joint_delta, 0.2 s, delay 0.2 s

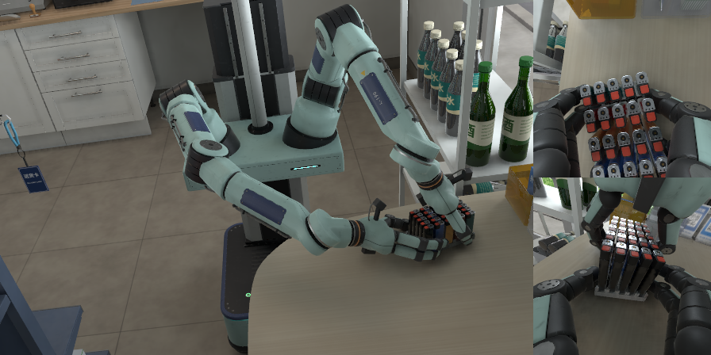R joints -11 89 47 45 -14 59 -24, 628 381 876, -23 90 -38, 94 30 15, 79, tips 0 -47 176, 15 61 178, -15 48 179. L joints -20 45 -46 86 -36 67 165, 604 467 879, -14 41 -90, 98 15 -9, 80, tips 0 49 177, 15 -61 178, -15 -46 179. Torso joints 425. Camera 1603 95 1772, -82 -5 -57, 3 99 -13

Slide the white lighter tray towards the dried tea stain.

R480505499477501507507485t500515498i500500500m500483498 L508492496496498502485485t500492500i500500500m500512499
